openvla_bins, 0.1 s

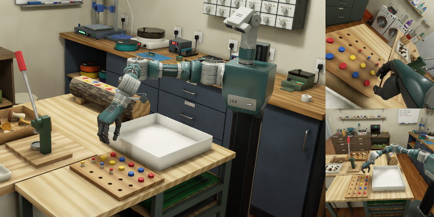R -202 119 1729, -6 93 35, -67 22 -71, 26, tips 15 26 124, 23 68 125, 6 67 125, -10 40 66, -22 39 60. Base. Camera 800, 6 -94 -34

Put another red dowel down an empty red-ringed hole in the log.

131 137 111 128 128 128 69 128 128 128 128 128 128 128 128 128 128 128 128 128 128 128 128 128 128
